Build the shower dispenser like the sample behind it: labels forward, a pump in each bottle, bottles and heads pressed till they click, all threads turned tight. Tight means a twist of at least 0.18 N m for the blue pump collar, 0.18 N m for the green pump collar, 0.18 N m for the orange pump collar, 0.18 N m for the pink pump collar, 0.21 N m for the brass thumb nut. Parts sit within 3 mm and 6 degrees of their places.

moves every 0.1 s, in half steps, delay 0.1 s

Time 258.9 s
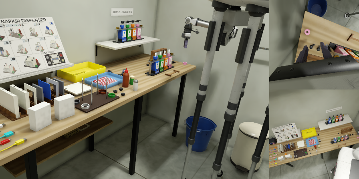C522 R622605781500600499497499400043e692555725

R523594525502478500500e501544496
R511600512500490500500
R504592503
R498570500
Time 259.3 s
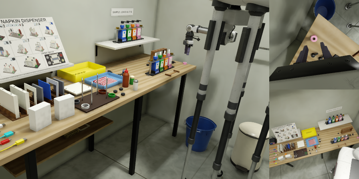C522 R629625788500600499517499401043e692567724

R498544500
R500522500
hold
hold
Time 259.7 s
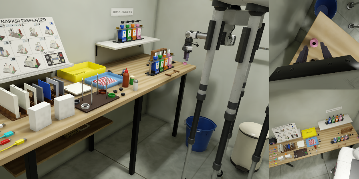C522 R629634788500600499517499401043e692570724

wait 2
R498512500502500498503
R496526499
R496536497
R498534500
